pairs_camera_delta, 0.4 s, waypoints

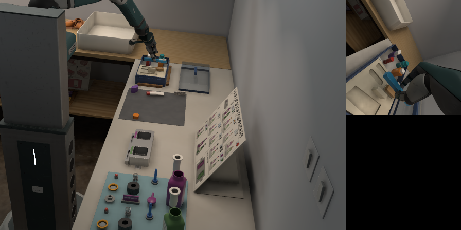R -101 -319 2277, 27 87 42, 17 -47 87, 3, tips 16 33 124, 16 56 126, 7 45 62. Base. Camera 1026, 10 -86 -51

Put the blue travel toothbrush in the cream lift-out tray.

position x=-15 y=+14 z=+63 rotation rx=+0.6 ry=-2.1 rz=-1.1 grip=-3 thumb thumb_x=+1 thumb_y=+12 thumb_z=-3 index index_x=+2 index_y=-12 index_z=-4 middle middle_x=+0 middle_y=+0 middle_z=+0
